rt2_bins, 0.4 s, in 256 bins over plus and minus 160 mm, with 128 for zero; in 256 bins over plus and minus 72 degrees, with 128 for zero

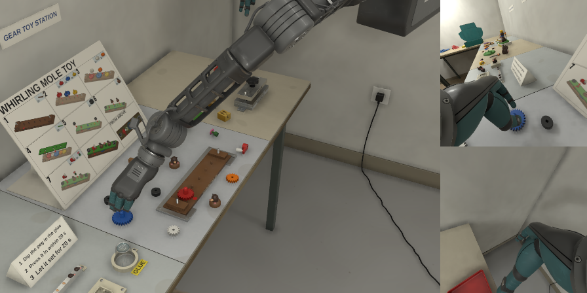R 560 25 200, -1 32 -95, 74 -64 -22, 72, tips 15 -12 123, 16 105 124, 6 44 75, -10 40 66. L 233 904 48, 33 9 -94, 26 -97 0, 9, tips 15 -30 124, 15 -64 125, 7 -43 74, -10 -40 66. Base. Camera -514 1403 862, 52 -61 -59, -75 -66 1

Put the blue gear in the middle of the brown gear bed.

0 128 128 128 128 128 128 64 128 128 128 128 128 128 128 128 128 128 128 128 123 129 114 128 128 128 232 128 128 128 128 128 128 128 128 128 128 128 128 128 128 128
